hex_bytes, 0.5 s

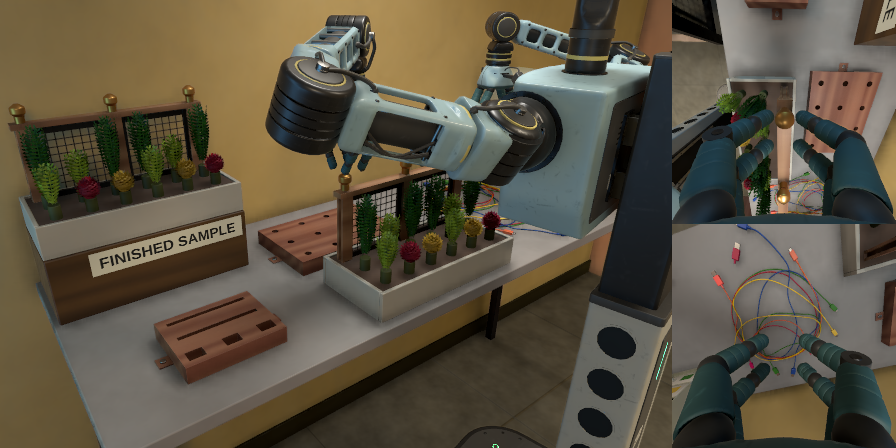R 392 303 1306, 0 100 -1, -93 0 -38, 30, tips 19 -23 131, 19 23 131, -19 23 131, -19 -24 131. L 20 293 919, 0 100 0, -60 0 80, 21, tips 18 19 131, 19 -18 131, -19 -19 131, -19 18 131. Base. Camera 552, 0 41 91, 100 0 0

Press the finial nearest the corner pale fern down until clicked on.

8038037FE800800800BB58008008008008008008008008008008008008C57FD80D800800800F2B8007B280080085B80080084A7FF8007A5800800800800
